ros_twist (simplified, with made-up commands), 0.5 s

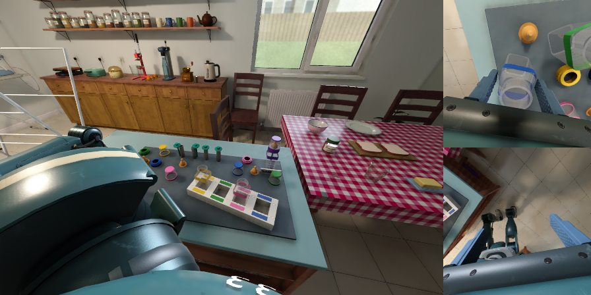R 393 -276 476, 0 0 -100, 0 -100 0, 110. L 61 621 86, 0 0 -100, 95 31 0, 67. Base. Head 46 36. Camera 90 63 533, 56 58 -59, 72 -69 0

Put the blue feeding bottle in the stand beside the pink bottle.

right_twist: {linear: {x: 0.000, y: 0.000, z: 0.000}, angular: {x: 0.00, y: 0.00, z: 0.00}}
right_gripper: {position: 0.110}
left_twist: {linear: {x: 0.000, y: 0.000, z: -0.003}, angular: {x: 0.00, y: 0.00, z: 0.00}}
left_gripper: {position: 0.046}
cmd_vel: {linear: {x: 0.000, y: 0.000}, angular: {z: 0.000}}
head: {pan: 0.00, tilt: 0.00}
